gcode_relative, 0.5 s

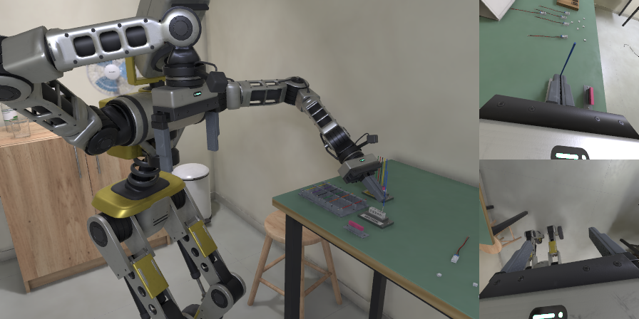R 387 -259 314, 0 0 -100, 0 -100 0, 110. L 594 243 74, 75 -32 -58, -39 -92 0, 1. Base. Camera 820 -722 534, -54 76 -35, 82 57 -3

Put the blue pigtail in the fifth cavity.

T2 G91 G1 X-0.6 Y0.9 Z-10.2 A0.0 B0.0 C0.0 S0.1
